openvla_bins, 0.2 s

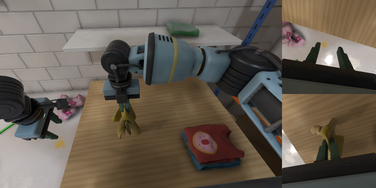R -61 54 467, 0 71 70, 100 -6 5, 8. L -301 123 436, -3 55 83, 11 83 -55, 46. Base. Head -6 45. Camera 1393, 0 -71 -70

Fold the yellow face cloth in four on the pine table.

129 126 127 128 130 131 15 129 126 128 130 130 125 107 128 128 128 128 128
